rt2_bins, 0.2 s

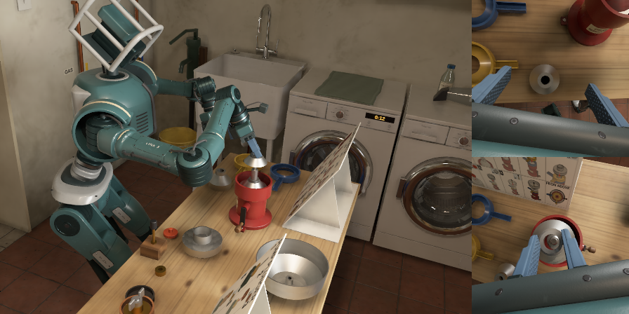R 501 -101 257, 50 4 -87, 9 -100 1, 33. L 393 100 190, 36 -25 -90, -57 -82 0, 110. Base. Camera 370 -1428 914, 4 89 -46, 100 -1 7

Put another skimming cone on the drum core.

0 128 128 120 128 128 128 193 128 128 128 128 128 128 0 128 128 128
